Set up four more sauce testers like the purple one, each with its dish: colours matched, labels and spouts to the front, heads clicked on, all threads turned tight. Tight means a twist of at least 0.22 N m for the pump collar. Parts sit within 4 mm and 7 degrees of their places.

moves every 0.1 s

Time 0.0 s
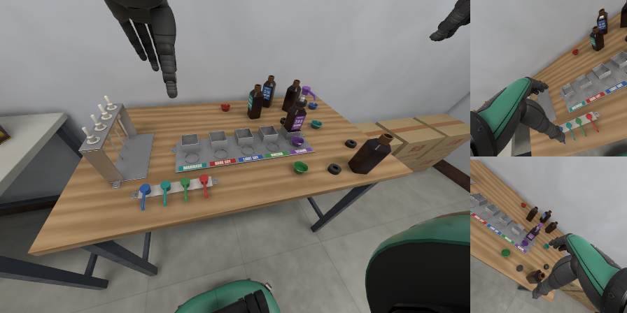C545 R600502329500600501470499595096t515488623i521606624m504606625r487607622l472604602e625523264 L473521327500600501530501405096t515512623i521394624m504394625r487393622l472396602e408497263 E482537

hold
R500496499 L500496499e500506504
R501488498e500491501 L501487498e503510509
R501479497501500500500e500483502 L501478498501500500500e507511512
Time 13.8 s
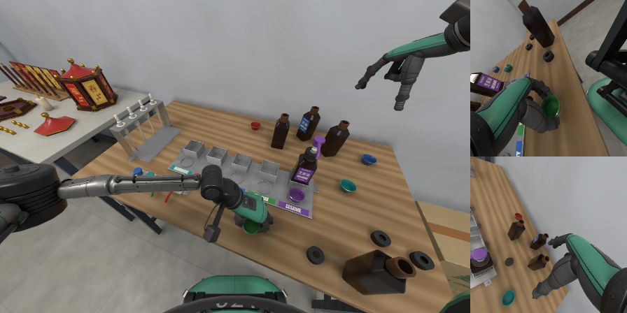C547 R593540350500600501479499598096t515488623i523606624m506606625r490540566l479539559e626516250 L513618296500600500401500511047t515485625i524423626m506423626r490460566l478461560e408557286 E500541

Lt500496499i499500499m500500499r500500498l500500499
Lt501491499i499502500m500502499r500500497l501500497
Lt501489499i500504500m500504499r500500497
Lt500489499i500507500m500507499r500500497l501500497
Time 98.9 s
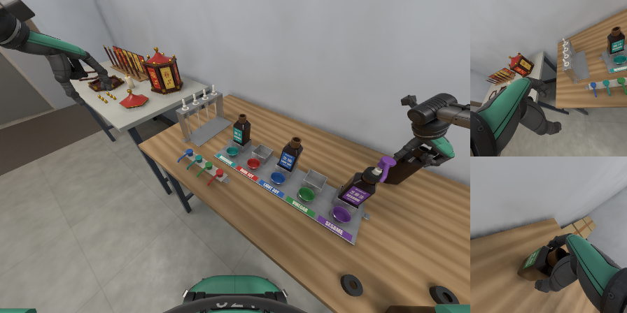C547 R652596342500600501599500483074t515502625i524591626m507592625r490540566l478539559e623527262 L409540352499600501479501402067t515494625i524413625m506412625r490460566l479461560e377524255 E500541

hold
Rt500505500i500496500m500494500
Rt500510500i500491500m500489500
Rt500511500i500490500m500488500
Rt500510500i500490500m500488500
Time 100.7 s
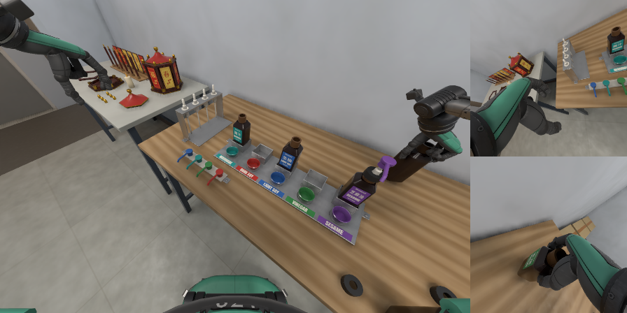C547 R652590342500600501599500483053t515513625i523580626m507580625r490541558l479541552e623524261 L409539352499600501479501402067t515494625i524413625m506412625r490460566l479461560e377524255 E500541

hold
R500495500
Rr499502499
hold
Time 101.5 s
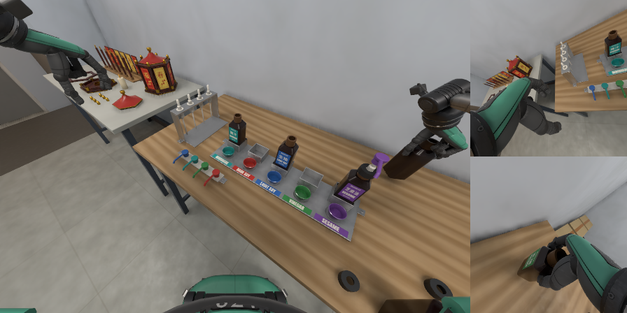C547 R652587342500600501599500483053t515513625i523580626m507580625r490543555l478542550e623524261 L409539351500600501479501402067t515494625i524413625m506412625r490460566l479461560e377524255 E500541

B502500438
B503501433
B502501433
B502500441
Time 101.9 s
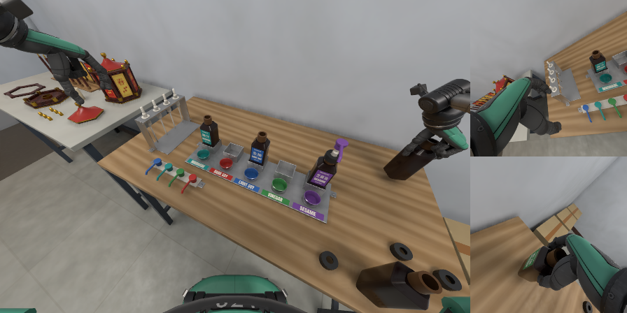C547 R652587341500600501598500483053t515513625i523580626m507580625r490543555l478542550e623524261 L409539351499600501479501402067t515494625i524413625m506412625r490460566l479461560e377524255 E500541

B502500453
B501500470
hold
hold
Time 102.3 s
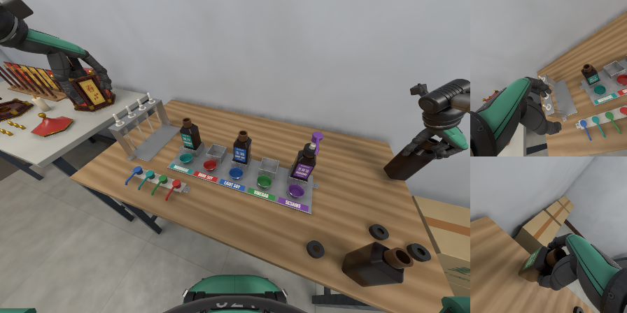C547 R652588341500600501599500483053t515513625i523580626m507580625r490543555l478542550e623524261 L409539351499600501479500402067t515494625i524413625m506412625r490460566l479461560e377524255 E500541

hold
hold
hold
R493494504500494500500
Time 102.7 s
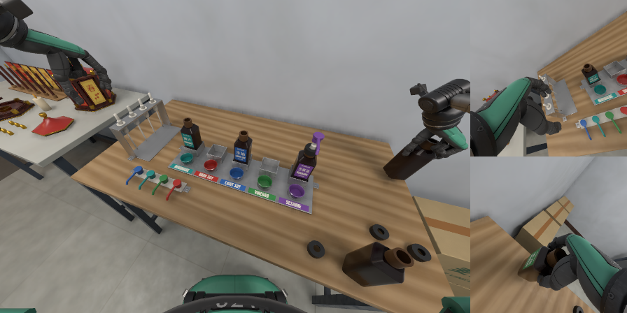C547 R652587342500600501599500483053t515513625i523580626m507580625r490543555l478542550e623524261 L409539351499600501479501402067t515494625i524413625m506412625r490460566l479461560e377524255 E500541

R485487509500487500500
R473479515500478500500
R465473518500472500500
R458470520500467500500
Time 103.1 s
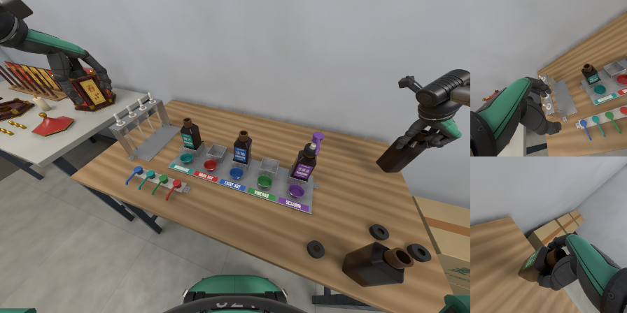C547 R643581347500600500599500510053t515513625i523580626m507580625r490543555l478542550e624523259 L409539351499600501479501402067t515494625i524413625m506412625r490460566l479461560e377524255 E500541

R456468520500465500500
R455468518500464500500
R455468516500464501500e500493495
R454468514500464501500e499492497
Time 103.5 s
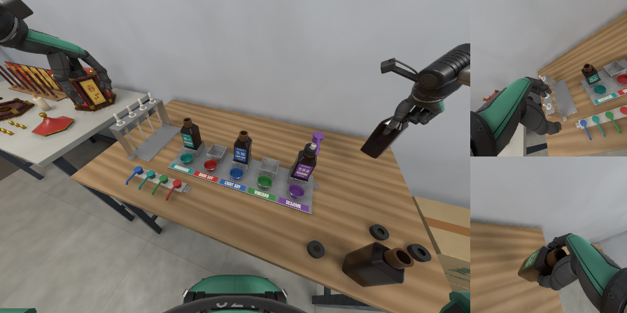C547 R624569355500600500582500557053t515513625i523580626m507580625r490543555l478542550e625521256 L409539352499600501479501402067t515494625i524413625m506412625r490460566l479461560e377524255 E500541

R453467512500465501500e500493498
R452469510500465500500e499494500
R451467508501464500500e498492502
R451468506500464501500e497491504
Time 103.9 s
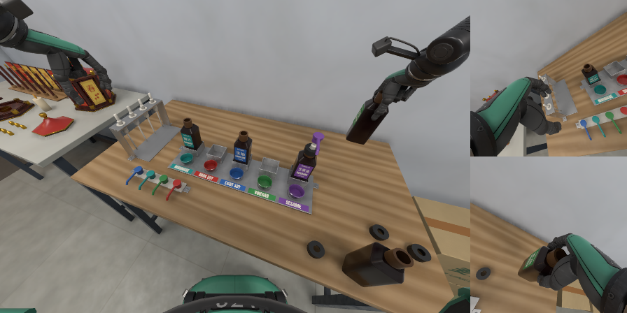C547 R605556359501600501544499590053t515513625i523580626m507580625r490543555l478542550e624518257 L409539352499600501479501402067t515494625i524413625m506412625r490460566l479461560e377524255 E500541

R451469503500464501500e496492506
R450470502500464501500e494491510
R449472500500464501500e493492512
R448473498500464501500e491489514
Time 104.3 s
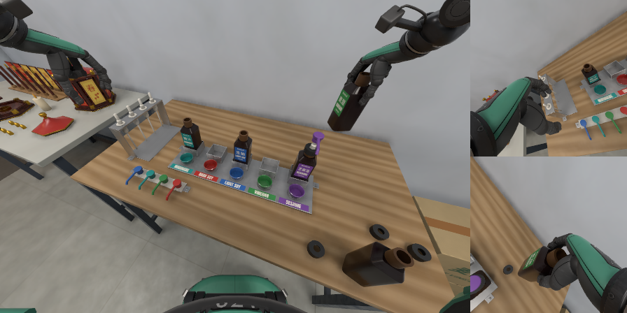C547 R585544360500600501494499600053t515513625i523580626m507580625r490543555l478542550e622514260 L409539351499600501479501402067t515494625i524413625m506412625r490460566l479461560e377524255 E500541

R448477495500464501500
R447480492500465500500
R446485491499465500500
R446491489499464501500
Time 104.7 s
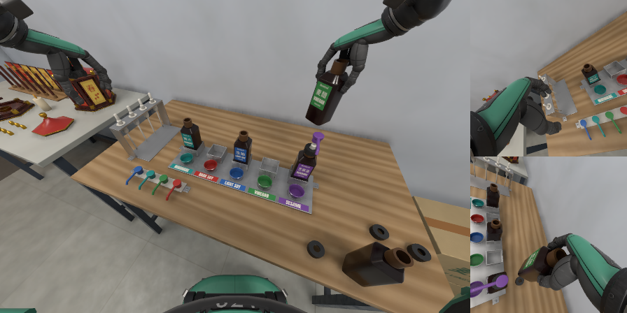C547 R563536358501600501446500584053t515513625i523580626m507580625r490543555l478542550e617511268 L409539352499600501479501402067t515494625i524413625m506412625r490460566l479461560e377524255 E500541

R447499487499464501500
R449511486500467501500e485501521
R453523486500470501500e487504518
R463537488500476501500
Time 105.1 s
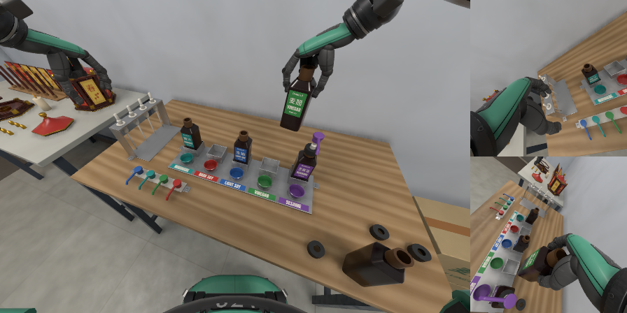C547 R542540352500600501414500550053t515513625i523580626m507580625r490543555l478542550e611511276 L409539351499600501479501402067t515494625i524413625m506412625r490460566l479461560e377524255 E500541

R474547490500483500500
R486554494500491500500
R494556496499496500500t502524496m499487497e502519502
R499555498e502517501
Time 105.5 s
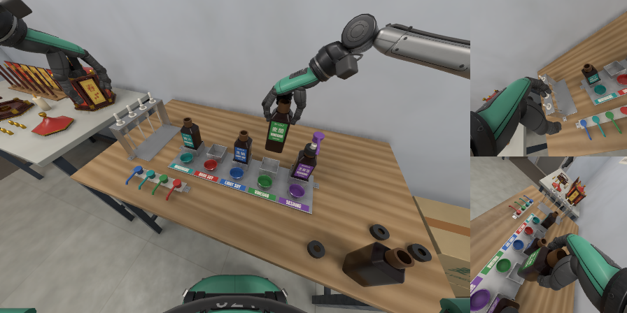C547 R534562350501600500406500535053t515513625i523580626m506580625r490543555l478542550e610519279 L409539351499600501479501402067t515494625i524413625m506412625r490460566l479461560e377524255 E500541

R500550499500500501500e502515500
R500539499
R500525499
R500512499
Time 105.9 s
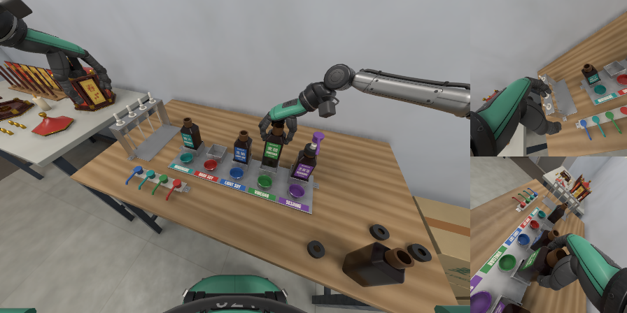C547 R534579350500600500406500535053t515513625i523580626m506580625r490543555l478542550e611524279 L409539351499600501479501402067t515494625i524413625m506412625r490460566l479461560e377524255 E500541

R500505499
hold
hold
hold
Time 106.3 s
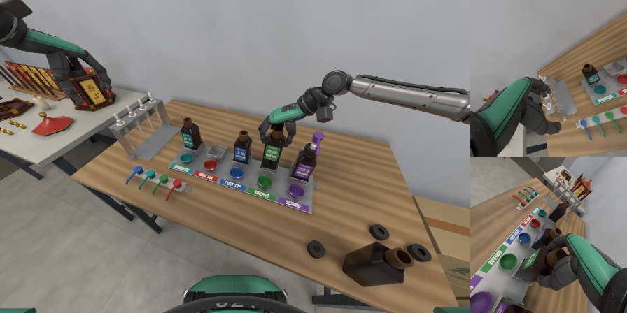C547 R534580350500600500406500535053t515513625i523580626m506580625r490543555l478542550e611525279 L409539351499600501479501402067t515494625i524413625m506412625r490460566l479461560e377524255 E500541

R502502501499499501500
R503507502498498502500
R503510502
R501509501
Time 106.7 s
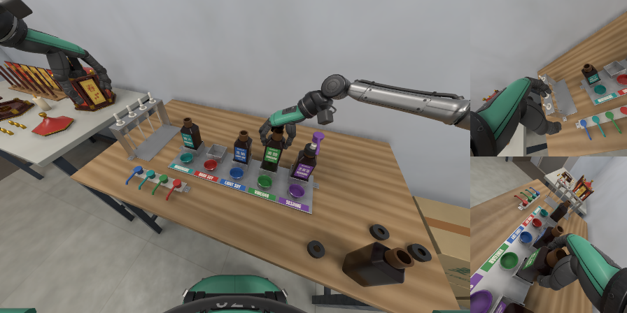C547 R535584350498600498406499534053t515513625i523580626m506580625r490543555l478542550e610527280 L409539351499600501479501402067t515494625i524413625m506412625r490460566l479461560e377524255 E500541

R500505500
R500501499
hold
hold
hold
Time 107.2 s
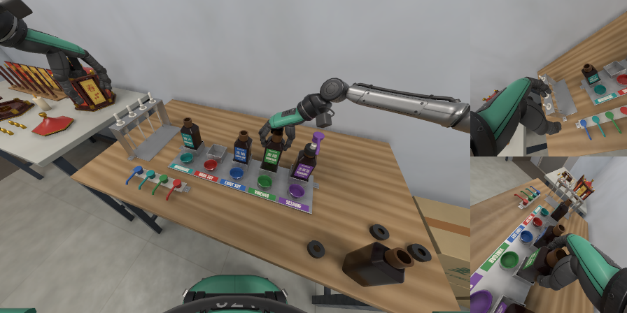C547 R535585350498600499406499534053t515513625i523580626m506580625r490543555l478542550e610527280 L409539351499600501479501402067t515494625i524413625m506412625r490460566l479461560e377524255 E500541

R500506500
R500513500
R500517499t500524495i500489498
R500514499
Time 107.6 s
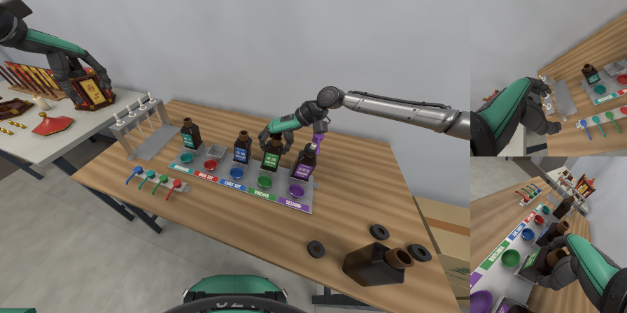C547 R535591350498600499406499534053t515513624i524580625m506580625r490543555l478542550e610529280 L409539351499600501479501402067t515494625i524413625m506412625r490460566l479461560e377524255 E500541

R500509499
hold
hold
hold
R500500500t501512499i500495500m500493499
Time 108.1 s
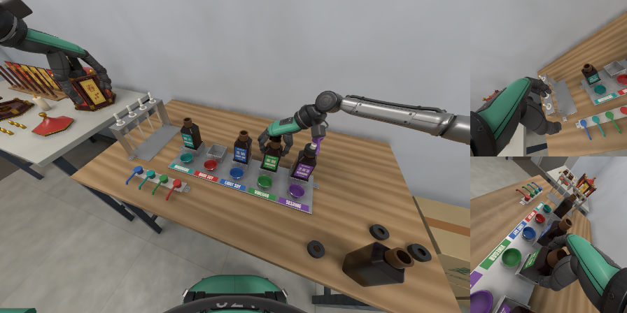C547 R535593350498600499406499534053t515513624i524580625m506580625r490543555l478542550e610530280 L409539351499600501479501402067t515494625i524413625m506412625r490460566l479461560e377524255 E500541

Rt501500500i500500501m500499500
Rt500499500i500501500m500501500
Rt499499500i500501500m500502500
Rt499499500i500502500m500502500
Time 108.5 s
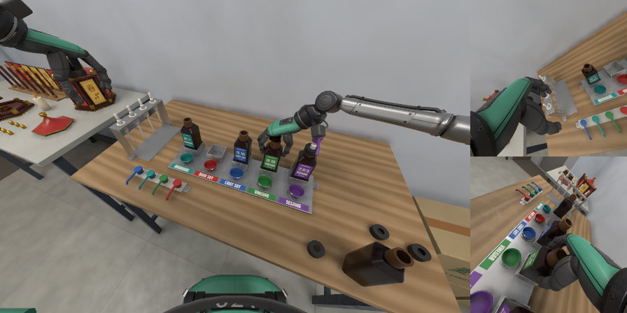C547 R535593350498600499406499534057t515510624i524582626m506582626r490543555l478542550e610530280 L409539351499600501479501402067t515494625i524413625m506412625r490460566l479461560e377524255 E500541

Rt499498500i500503500m500503500
Rt500492500i500508500m500508500r500498504l500499503
Rt500493500
Rr500498507l501498506
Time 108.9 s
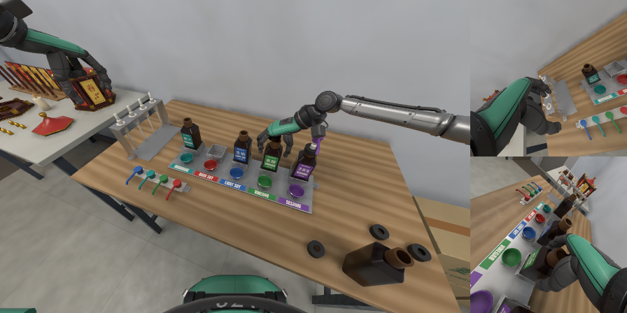C547 R535593350498600499406499534072t515504624i524590626m506590626r490541559l478541553e610530280 L409539351499600501479501402067t515494625i524413625m506412625r490460566l479461560e377524255 E500541

Rr500500504l500499503
R500495499r500500504l501498503e500494500
R500488500l501499503
R500476500r500500502
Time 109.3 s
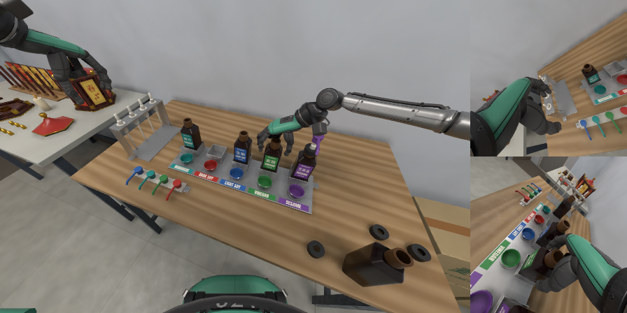C547 R535590350498600499406499534073t515503624i524590626m506590626r490541564l479539558e610529280 L409539352499600501479501402067t515494625i524413625m506412625r490460566l479461560e377524255 E500541

R500465500t500501500r500500502
R500455500l500500501
R500450500r500499501e500482499
R500449500e499479499
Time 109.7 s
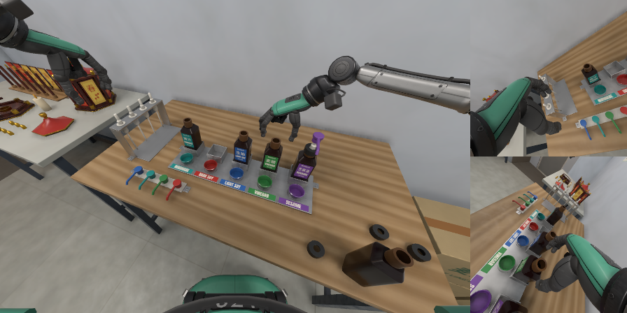C547 R535571350498600499406498534072t515503624i524590626m506590626r490541566l479539559e611524279 L409539351499600501479501402067t515494625i524413625m506412625r490460566l479461560e377524255 E500541

R500451500
R500459500
R500470500
R500482500
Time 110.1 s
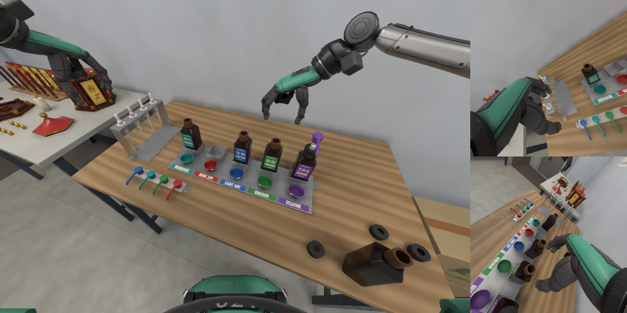C547 R535557350498600499406498534072t515503624i524590626m506590626r490540566l479539559e610518280 L409539352499600501479501402067t515494625i524413625m506412625r490460566l479461560e377524255 E500541

R500492500
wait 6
R500500500
hold
hold
R500500500 B500500497
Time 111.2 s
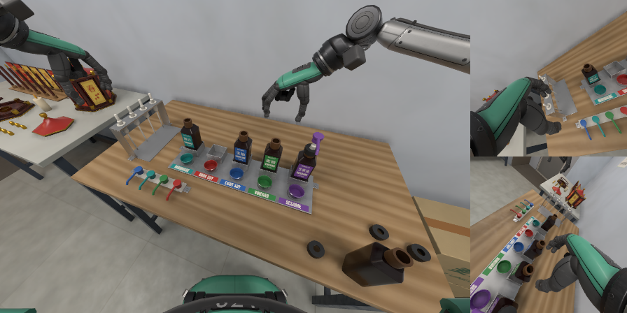C547 R535556350498600499406499534072t515503624i524590626m506590626r490540566l479539559e610517280 L409539352499600501479501402067t515494625i524413625m506412625r490460566l479461560e377524255 E500541

B500502489
B500504476
B500506463
B500507451
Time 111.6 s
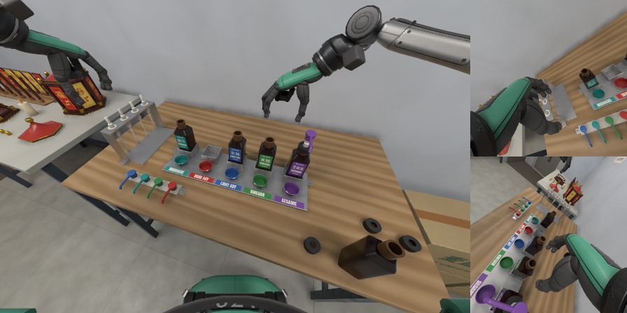C547 R535556351498600499406499534072t515503624i524590626m506590626r490540566l479539559e610517280 L409539352500600501479501402067t515494625i524413625m506412625r490460566l479461560e377524255 E500541

B501509440
B501510432
B501511425
B501511421
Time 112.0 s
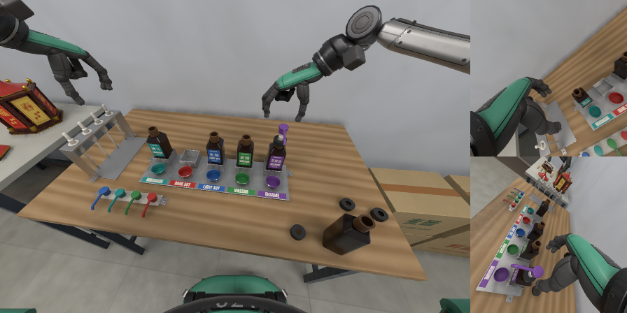C547 R535556350498600499406499534072t515503624i524590626m506590626r490540566l479539559e610517280 L409539352499600501479501402067t515494625i524413625m506412625r490460566l479461560e377524255 E500541

B501512419
B501512419
B501511421
B501510426
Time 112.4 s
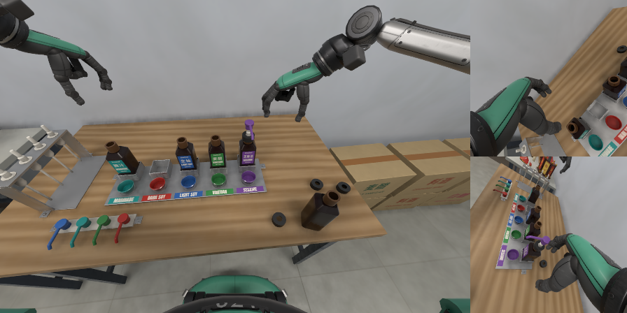C547 R535556351498600499406499534072t515503624i524590626m506590626r490540566l479539559e610517280 L409539352499600501479501402067t515494625i524413625m506412625r490460566l479461560e377524255 E500541

B501510434
B501509442
B501507452
B500505464
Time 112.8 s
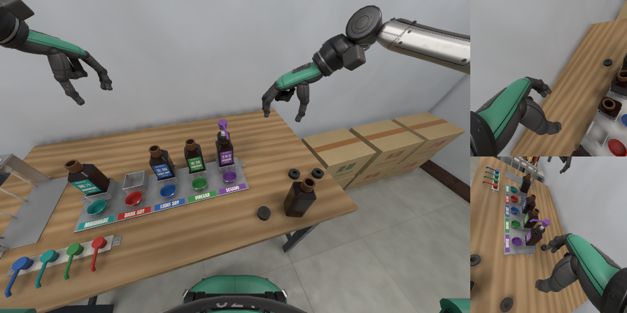C547 R535556350498600499406498534072t515503624i524590626m506590626r490540566l479539559e610517280 L409539352499600501479501402067t515494625i524413625m506412625r490460566l479461560e377524255 E500541

B500503477
hold
hold
hold
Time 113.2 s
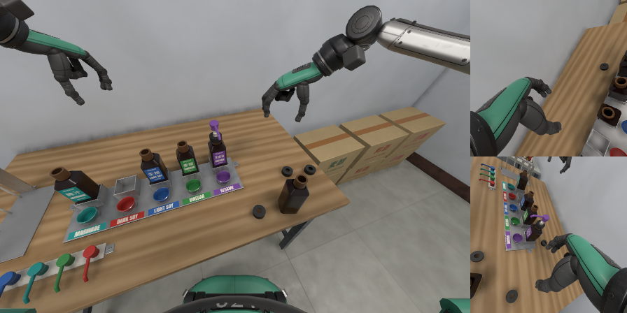C547 R535556350498600499406498534072t515503624i524590626m506590626r490540566l479539559e610517280 L409539352499600501479501402067t515494625i524413625m506412625r490460566l479461560e377524255 E500541

hold
R507498502500504500500 L508502497500502500500t500503500i500497500m500497500
R516495504500509500500 L519504494500505500500i500496500m500496500
R529492507500515500500 L533507491500509500500t500503500
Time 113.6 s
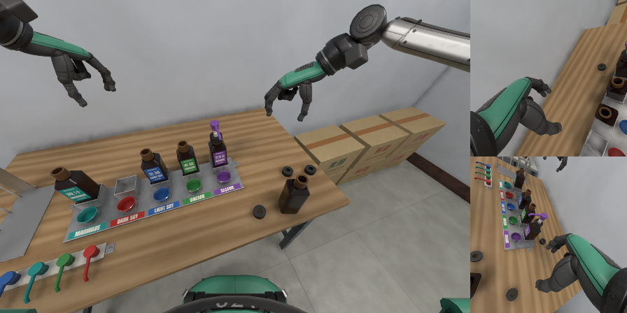C547 R538555351498600499408499539072t515503624i524590626m506590626r490540566l479539559e611517278 L413540350499600501476501403071t515496625i524410625m506410625r490460566l479461560e377524255 E500541

R538489509501519500500 L543508488500513500500
R544487512501523500500 L550511486500515500500
R547486513500525499500e512494480 L553512485500515500500
R548486514500526499500 L553512485500515500500
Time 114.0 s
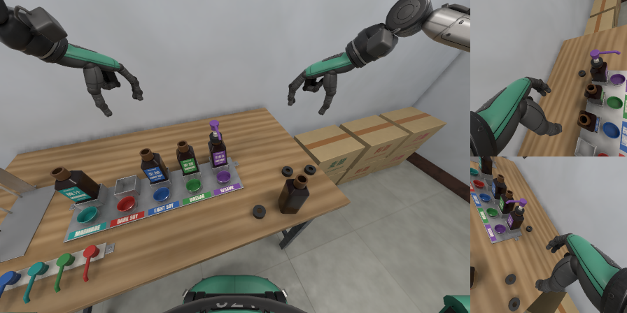C547 R555550356498600500424498565072t515503624i524590626m506590626r490540566l479539559e617516271 L431545346499600501458501409074t515498625i524409625m506409625r490460566l479461560e378525257 E500541

R548486513500526499500 L553512484500515499500
R548486513500526499500 L553512484500515499500e507499515
R548486513500526499500 L554512485499516499500
R546487512500525499500 L553512485499516500500
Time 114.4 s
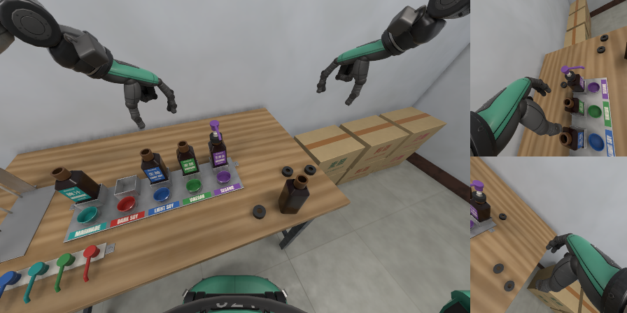C547 R575545361498600500453499588072t515503624i524590626m506590626r490540566l479539559e620515265 L454550339499600501439501421074t515498625i524409625m506409625r490460566l479461560e381525264 E500541

R542489511500523499500 L553513485500515500500
R532490509500518499500 L553512485500515499500
R521493506500512499500 L553512485500515499500
R510497503500506499500 L553512485500516499500e522501528
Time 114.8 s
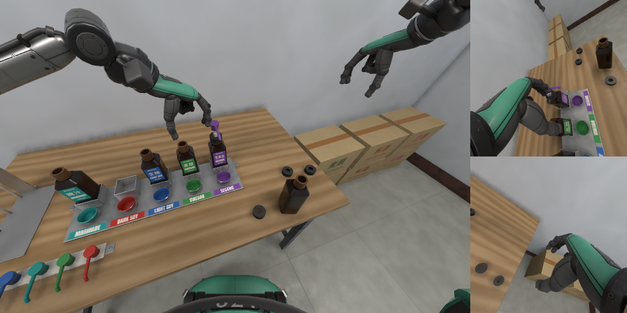C547 R588541365498600500478499597072t515503624i524590626m506590626r490540566l479539559e620514264 L475555333499600501424500436074t515498625i524409625m506409625r490460566l479461560e387527274 E500541

R504499501 L553512485500516500500
L553512485500515500500
L553512485500515500500
L553512485500515499500
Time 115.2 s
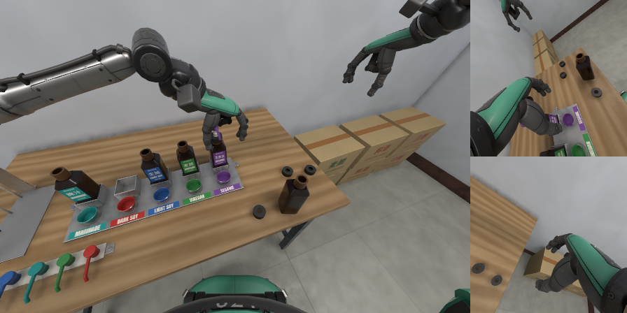C547 R590541365499600500479499598072t515503624i524590626m506590626r490540566l479539559e620514264 L495560328499600501413499452074t515498625i524409625m506409625r490460566l479461560e399528287 E500541

L553513484500515499500e535505525
L552513485500515499500e537504523
L552513485500515499500e542505522
Re500497499 L553514485500515499500e543507519
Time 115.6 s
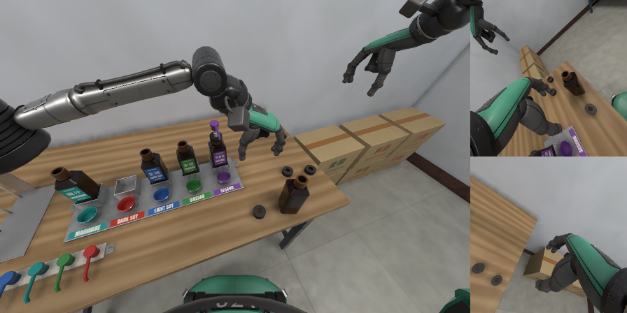C547 R589541365499600500479499598072t515503624i524590626m506590626r490540566l479539559e620514264 L519566321499600500403500474074t515498625i524409625m506409625r490460566l479461560e415530297 E500541

L552514485501515500500
L550514485501514500500
L546515486500513499500
L535514490500510499500
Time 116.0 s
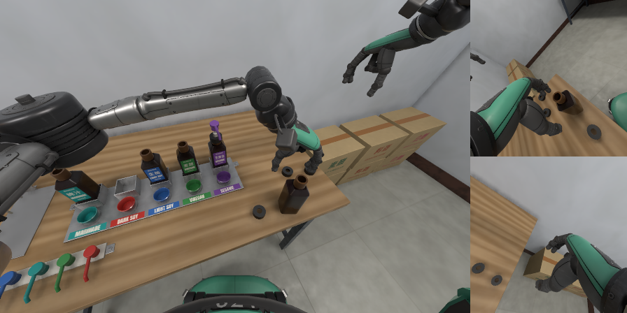C547 R589541365499600500479499598072t515503624i524590626m506590626r490540566l479539559e620514264 L540572316499600501400499494074t515498625i524409625m506409625r490460566l479461560e434534302 E500541

L522511494500507499500
R499499500 L510506497
L503502499
hold
